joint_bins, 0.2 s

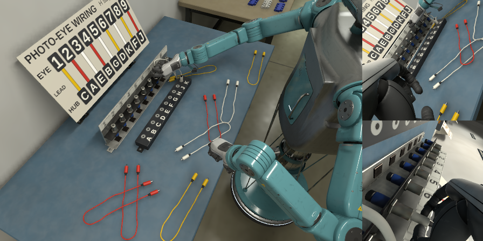R joints 56 25 -63 72 -10 -21 -7, 717 -149 122, 89 -30 -33, 34 94 7, 7, tips 17 31 107, 18 61 109, 7 45 62. L joints 13 60 9 124 82 -84 -14, 392 322 194, 0 0 -100, -70 71 0, 14, tips 17 -26 107, 17 -68 107, 6 -43 75. Torso joints 350. Base. Camera 455 705 909, 9 -59 -80, -99 -15 0

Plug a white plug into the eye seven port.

127 129 128 132 128 126 128 23 128 128 128 128 129 128 128 128 130 128 128 128 128 128 128 128 37 128 128 128 128 128 128 128 128 128 128 128 128 128
